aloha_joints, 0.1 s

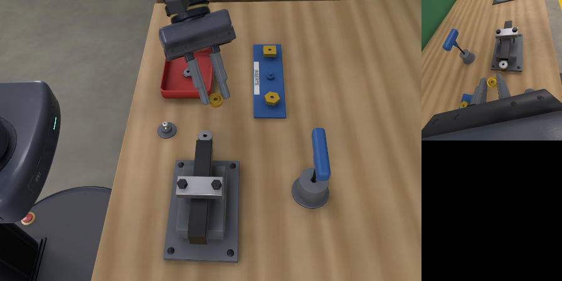R joints -28 39 95 -53 67 -49, 496 47 101, 26 -69 -68, -95 -32 -3, 23. Torso joints 526. Base. Camera 516 -365 559, -5 57 -82, 100 0 -6
[-0.487, 0.674, 1.652, -0.918, 1.167, -0.858, 0.21, 0.526, 0.000, 0.000, 0.000]

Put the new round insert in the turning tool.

[-0.486, 0.632, 1.785, -1.022, 1.122, -0.804, 0.00, 0.526, 0.000, 0.000, 0.000]
